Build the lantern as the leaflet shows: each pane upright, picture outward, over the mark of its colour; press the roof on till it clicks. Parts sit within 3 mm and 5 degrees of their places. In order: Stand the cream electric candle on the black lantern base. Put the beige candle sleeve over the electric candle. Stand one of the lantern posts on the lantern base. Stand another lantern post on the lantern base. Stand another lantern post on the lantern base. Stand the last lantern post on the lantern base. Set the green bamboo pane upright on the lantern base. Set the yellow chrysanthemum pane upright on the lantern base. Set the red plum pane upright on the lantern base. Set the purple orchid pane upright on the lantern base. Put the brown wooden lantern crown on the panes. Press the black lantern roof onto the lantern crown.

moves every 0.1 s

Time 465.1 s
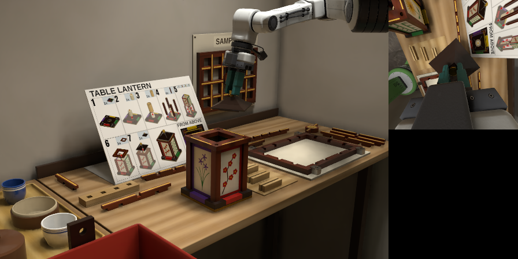C516 R530568591480597485438500578021e618499638

R481493437499471500500e442497495
R482494436500471500500e439498491
R484496436500471500500e438499486
R486496436500471500500e436499480
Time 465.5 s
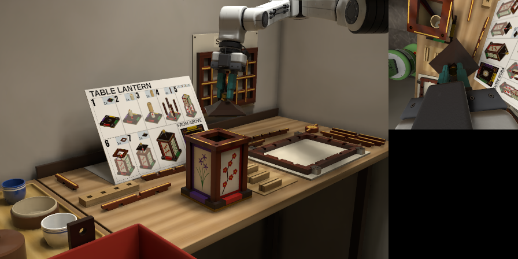C516 R522566561490597477409500540021e592498635

R487497437499472500500e439500476
R488498440499474500500
R490501444500475500500
R491501449500477500500
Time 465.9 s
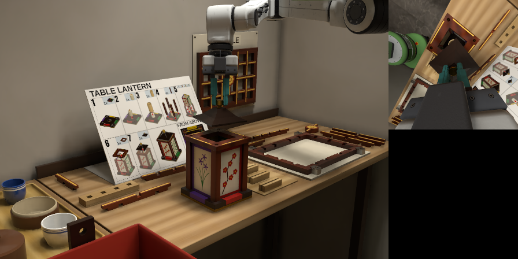C516 R516566536500597475400501503021e567499624

R493504455500480500500
R495507467499486500500e472505477
R498509479500491500500
R499507491
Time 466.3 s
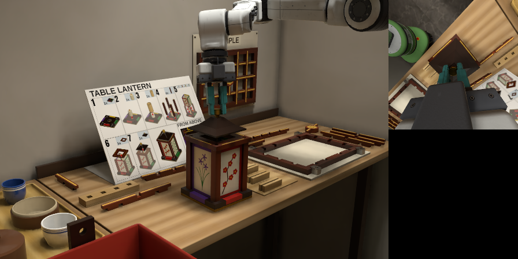C516 R515569524505597475401501485021e553501613

R499503497500499501500
hold
hold
hold
R502501500
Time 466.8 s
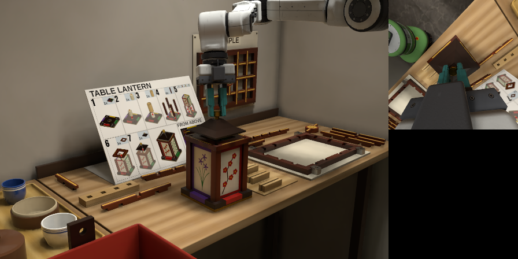C516 R514570523504597475401500484021e553502613

R503504500
R502506501
R501506501
R501505500
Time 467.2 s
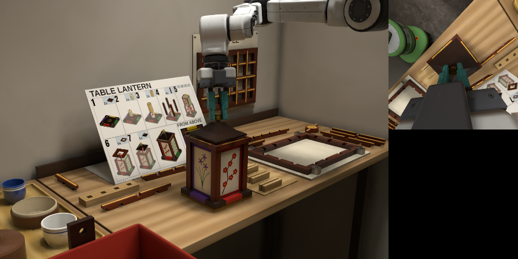C516 R515572524505597475401500484021e553503613

R500504499
R500504500
R500504500
R501505500
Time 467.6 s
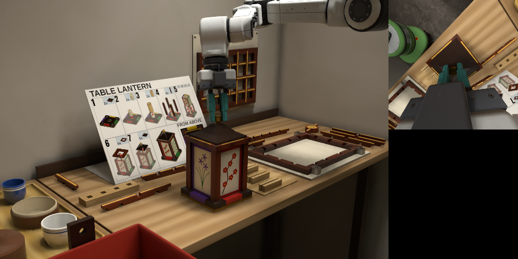C516 R515573523504597475401500484021e553504613

R501507500
R501509500
R501509500
R501510500
hold
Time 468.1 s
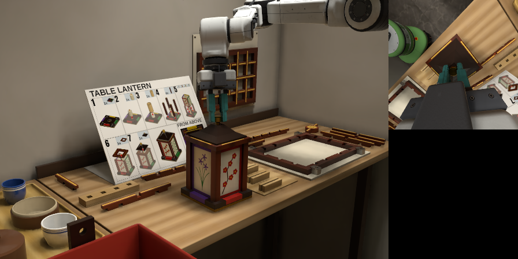C516 R515573523504597475401500484021e553505613

hold
R501507500
R501504500
R501501500
R501499500500500499531
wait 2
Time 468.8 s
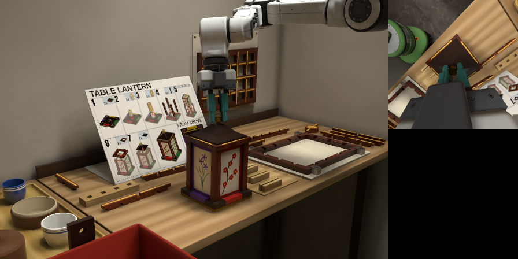C516 R515573523505597475401500483021e553505613

hold
hold
R500499500
hold
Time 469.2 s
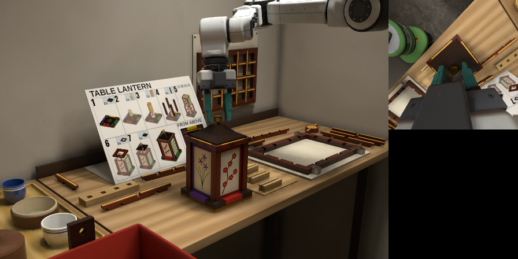C516 R515573523505597475401501484046e553505613

hold
R500498500
R500490500
R500480500
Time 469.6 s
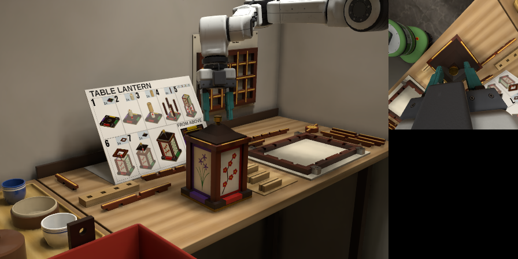C516 R515571523505597475401501484052e553504613

R500467500
R500459500e501471499
R501456500e502469499
R501459500e503473499
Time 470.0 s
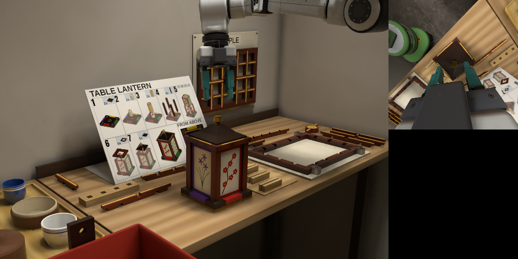C516 R515556523505597475401500484052e554494613

R500467500
R500478500
R500489500
hold
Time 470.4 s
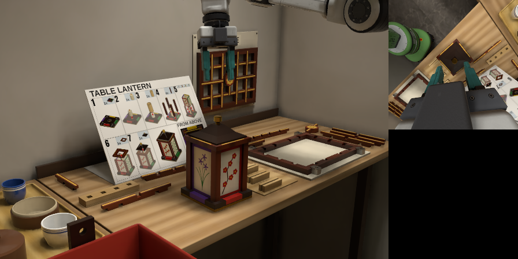C516 R515546524505597475401501484052e555488613

hold
hold
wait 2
R500500499
hold
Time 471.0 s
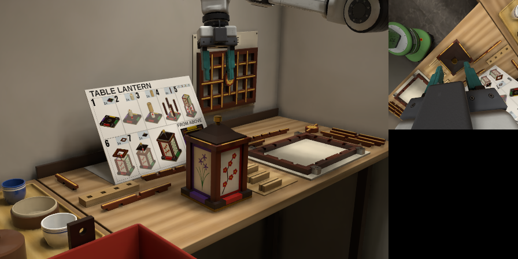C516 R515546523505597475401501483052e555488613

hold
hold
hold
hold
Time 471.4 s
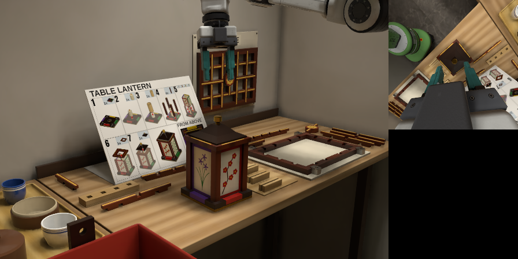C516 R515546523505597475401501484052e555488613

hold
hold
hold
hold
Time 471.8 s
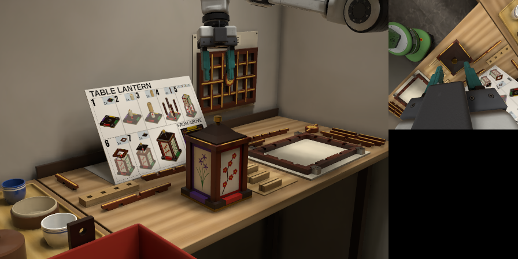C516 R515546523505597475401501484052e555488613

done
